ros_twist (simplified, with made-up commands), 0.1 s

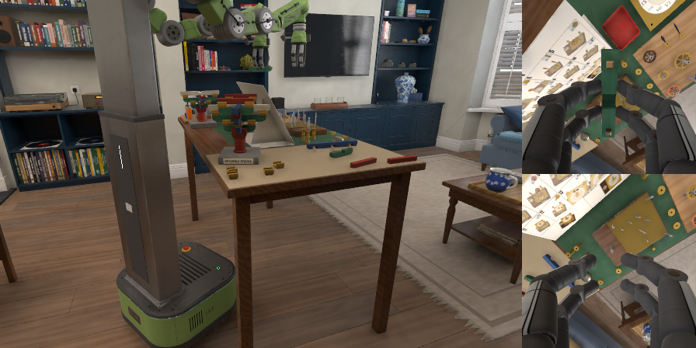R 672 -193 1167, 0 0 -100, 90 43 0, 28, tips 18 -22 147, 18 22 146, -18 22 146, -18 -22 146. L 645 25 1159, 0 0 -100, 96 30 0, 13, tips 18 14 146, 18 -15 146, -18 -14 146, -18 15 146. Base. Camera -656 -1104 1158, 71 62 -33, 66 -75 -1

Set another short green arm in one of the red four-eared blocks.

right_twist: {linear: {x: 0.000, y: 0.005, z: 0.001}, angular: {x: 0.00, y: 0.00, z: 0.00}}
right_gripper: {position: 0.028}
right_thumb: {thumb_x: 0.000, thumb_y: 0.000, thumb_z: 0.000}
right_index: {index_x: 0.000, index_y: 0.000, index_z: 0.000}
right_middle: {middle_x: 0.000, middle_y: 0.000, middle_z: 0.000}
right_ring: {ring_x: 0.000, ring_y: 0.000, ring_z: 0.000}
left_twist: {linear: {x: 0.000, y: 0.004, z: 0.000}, angular: {x: 0.00, y: 0.00, z: 0.00}}
left_gripper: {position: 0.001}
left_thumb: {thumb_x: 0.000, thumb_y: 0.000, thumb_z: 0.000}
left_index: {index_x: 0.000, index_y: 0.000, index_z: 0.000}
left_middle: {middle_x: 0.000, middle_y: 0.000, middle_z: 0.000}
left_ring: {ring_x: 0.000, ring_y: 0.000, ring_z: 0.000}
cmd_vel: {linear: {x: 0.101, y: 0.074}, angular: {z: 0.17}}
